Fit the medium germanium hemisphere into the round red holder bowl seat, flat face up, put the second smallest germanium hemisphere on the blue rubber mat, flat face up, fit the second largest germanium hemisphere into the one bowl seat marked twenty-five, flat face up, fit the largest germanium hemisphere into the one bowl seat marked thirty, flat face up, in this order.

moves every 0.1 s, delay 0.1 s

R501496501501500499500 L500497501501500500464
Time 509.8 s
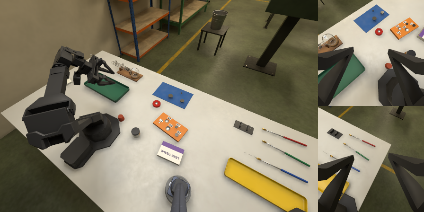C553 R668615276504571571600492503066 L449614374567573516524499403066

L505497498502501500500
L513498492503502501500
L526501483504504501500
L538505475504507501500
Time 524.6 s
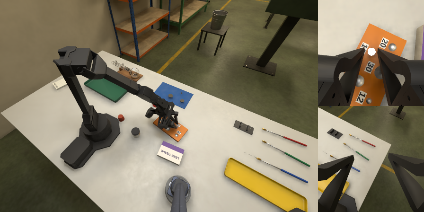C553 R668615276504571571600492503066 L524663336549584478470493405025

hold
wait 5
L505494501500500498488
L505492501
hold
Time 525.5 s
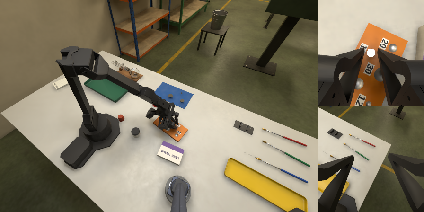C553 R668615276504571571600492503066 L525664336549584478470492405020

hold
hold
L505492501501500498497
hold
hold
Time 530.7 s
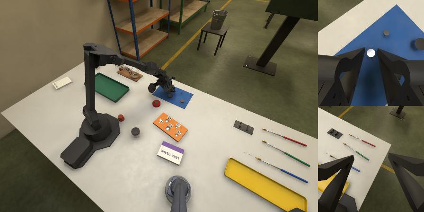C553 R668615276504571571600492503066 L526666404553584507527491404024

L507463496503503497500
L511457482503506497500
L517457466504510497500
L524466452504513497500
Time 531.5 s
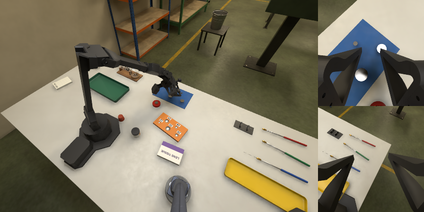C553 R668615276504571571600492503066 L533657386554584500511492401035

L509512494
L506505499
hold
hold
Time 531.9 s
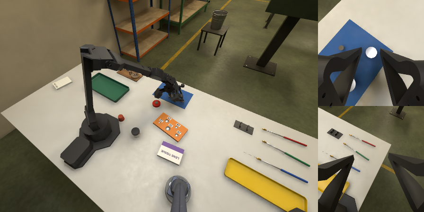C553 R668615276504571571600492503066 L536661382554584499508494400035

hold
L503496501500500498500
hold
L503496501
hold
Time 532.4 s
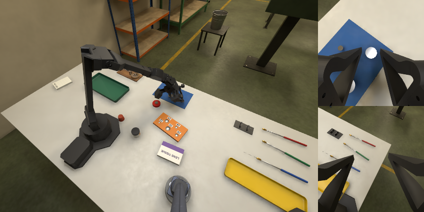C553 R668615276504571571600492503066 L537661382554584498507493400035

L502496502
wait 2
L501499503500499500500
L501502503
L501505503500499501500
L503504502
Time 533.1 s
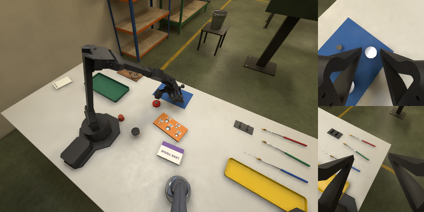C553 R668615276504571571600492503066 L536663382554584498508492401035

L504503502500500500500
L505500502
hold
hold
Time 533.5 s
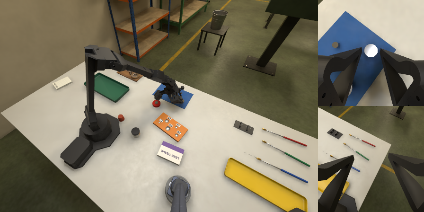C553 R668615276504571571600492503066 L536666382552585497508492401035

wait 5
L507493503
L508492503
hold
L507492502501500498486
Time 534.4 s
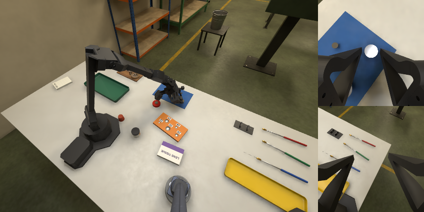C553 R668615276504571571600492503066 L537666382552585497508492401035

L505491501
L505490501502501498500
hold
L504490501502501498494
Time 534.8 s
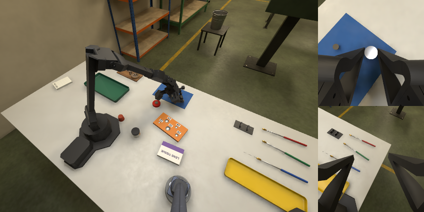C553 R668615276504571571600492503066 L537665382552585497508492401024

hold
L505490502501500497500
hold
hold
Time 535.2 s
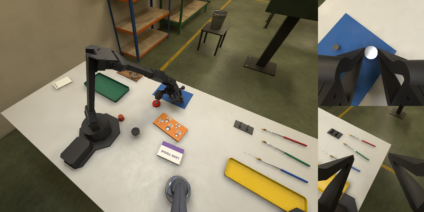C553 R668615276504571571600492503066 L537665382552585497508492401024

L504490502
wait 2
L504485503502500497500
L505479503503500496500
L504470502503501496500
L501461499502502496500
L491454486502504496500
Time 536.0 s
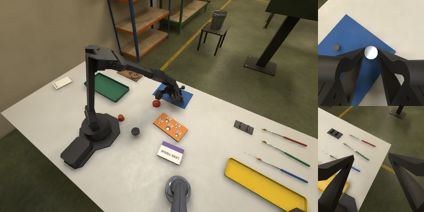C553 R668615276504571571600492503066 L537663382553585497507492401024

L480452474502507496500
L468458461502509495500
L462467453503511495500
L458478449502511495500
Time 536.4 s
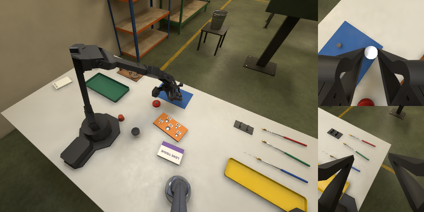C553 R668615276504571571600492503066 L531654376554584495502493400024

L457486447502510496500
L460496447502509496500
L466504450501508497500
L477515459501506498500
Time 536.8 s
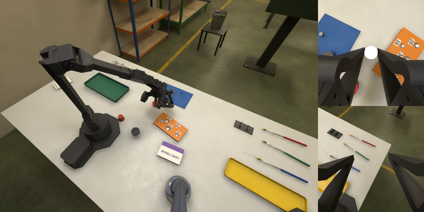C553 R668615276504571571600492503066 L516652357555583489487495401024

L488522471500504499500
L496519484
L501514492
L502507498499498500500
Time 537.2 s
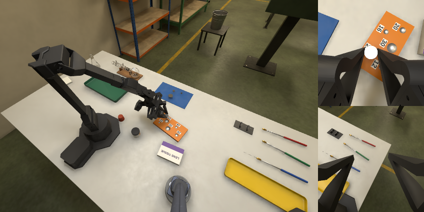C553 R668615276504571571600492503066 L511658347554583486481495402024

hold
L502500500500499500500
hold
hold
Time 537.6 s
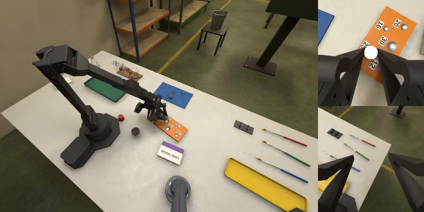C553 R668615276504571571600492503066 L511660347554583486483494402024

hold
hold
L504500499500501500500
L506502498
L508503497500502500500
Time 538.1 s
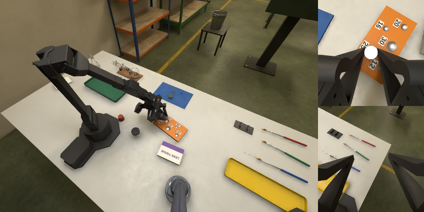C553 R668615276504571571600492503066 L511660347553583485483494402024

L509503498500502500500
L508502499
L507500500500500500500
hold
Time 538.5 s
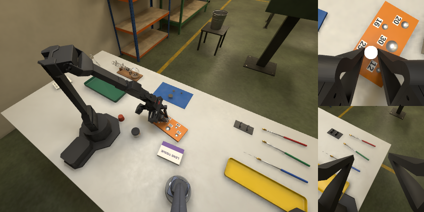C553 R668615276504571571600492503066 L512663346551584484481493402024

L506497501
hold
hold
hold
hold
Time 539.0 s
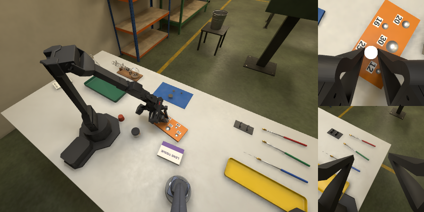C553 R668615276504571571600492503066 L512663345551585484481492402024

hold
L505497503
L505498504
L505499504501499499500
L505500503500499500500
hold
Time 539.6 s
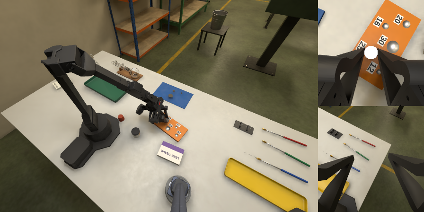C553 R668615276504571571600492503066 L512664346551585484481492402024

hold
hold
L504496503501500498510
L504495502
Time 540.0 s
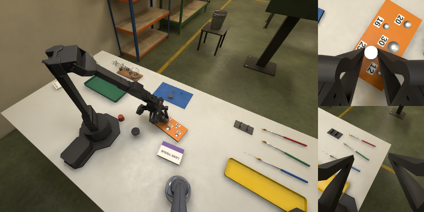C553 R668615276504571571600492503066 L513664345550585484481492402024

hold
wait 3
L506489503501500496500
L507483504502500495506
L506476505502499495500
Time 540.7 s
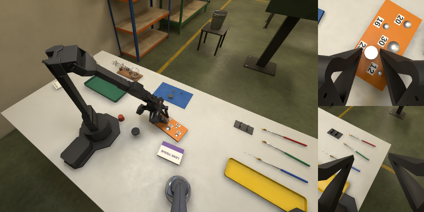C553 R668615276504571571600492503066 L513664346551585484481493402039

L505469508501498496500
L507464521501495497500
L509462538501491498500
L510470555502487499500
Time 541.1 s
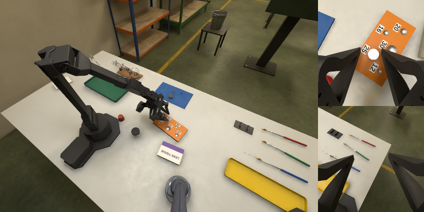C553 R668615276504571571600492503066 L514656350552584486486492401040

L510481565502484499500
L510490571502483499500
L511499572501482499500
L512504570501482499500
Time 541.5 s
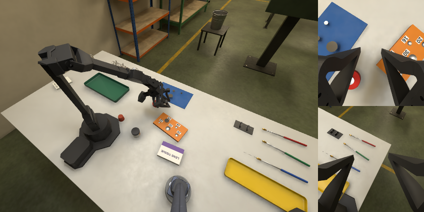C553 R668615276504571571600492503066 L516653368553584495502493400040

L513508564501484498500
L512512552501488498500
L511514539502492498500
L509511524
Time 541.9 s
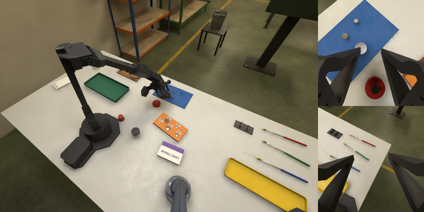C553 R668615276504571571600492503066 L518658387553585504519493402040

L508506515
hold
L505497507
hold
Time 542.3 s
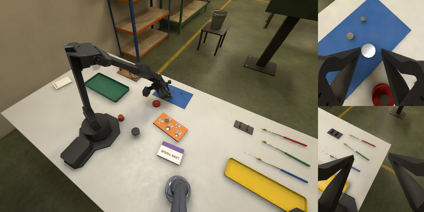C553 R668615276504571571600492503066 L519662390553585505520493402040

hold
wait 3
L505498507501499499500
L506501509
L506503509500499499500
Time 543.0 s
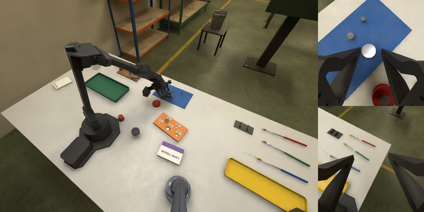C553 R668615276504571571600492503066 L519662390553585505521493402040

L506502509
L505499507501499499500
hold
hold
